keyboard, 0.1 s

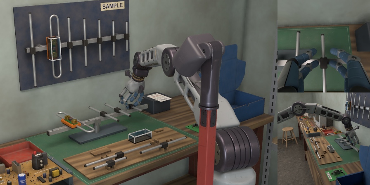R -46 699 1994, -27 90 33, 78 0 62, 35, tips 18 -26 147, 18 25 147, -18 22 144, -18 -22 144. Base. Camera 806, 0 31 95, 100 0 0

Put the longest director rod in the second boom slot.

> middle 0 1 0 ring 0 -1 0
